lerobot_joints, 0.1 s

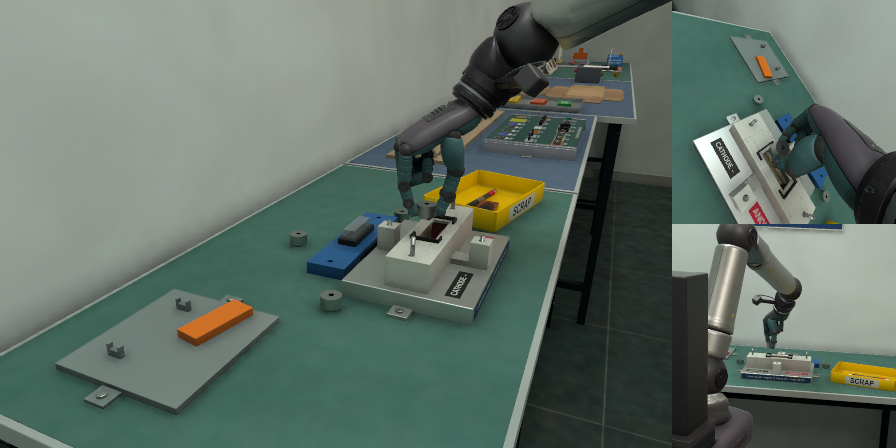R joints 10 23 0 94 41 45 -76, 583 4 107, 1 0 -100, 76 65 0, 11, tips 15 26 124, 16 60 126, 7 44 64, -9 41 58, -21 40 52. Torso joints 556. Camera 269 613 346, 56 -75 -36, -80 -60 0
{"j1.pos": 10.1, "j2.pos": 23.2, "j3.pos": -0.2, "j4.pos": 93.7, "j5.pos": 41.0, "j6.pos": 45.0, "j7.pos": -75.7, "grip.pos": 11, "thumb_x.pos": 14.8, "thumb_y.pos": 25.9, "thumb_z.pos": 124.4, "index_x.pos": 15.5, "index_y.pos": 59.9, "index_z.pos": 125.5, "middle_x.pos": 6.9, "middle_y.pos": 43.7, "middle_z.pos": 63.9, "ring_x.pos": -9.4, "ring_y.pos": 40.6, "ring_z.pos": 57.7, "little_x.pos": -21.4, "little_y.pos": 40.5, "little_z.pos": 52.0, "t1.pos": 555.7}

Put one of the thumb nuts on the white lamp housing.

{"j1.pos": 18.2, "j2.pos": 20.9, "j3.pos": 1.4, "j4.pos": 98.2, "j5.pos": 43.0, "j6.pos": 53.2, "j7.pos": -90.9, "grip.pos": 0, "thumb_x.pos": 16.0, "thumb_y.pos": 41.7, "thumb_z.pos": 120.4, "index_x.pos": 17.5, "index_y.pos": 45.0, "index_z.pos": 120.4, "middle_x.pos": 6.9, "middle_y.pos": 44.2, "middle_z.pos": 63.1, "ring_x.pos": -10.0, "ring_y.pos": 41.1, "ring_z.pos": 57.3, "little_x.pos": -21.2, "little_y.pos": 40.9, "little_z.pos": 51.6, "t1.pos": 555.7}
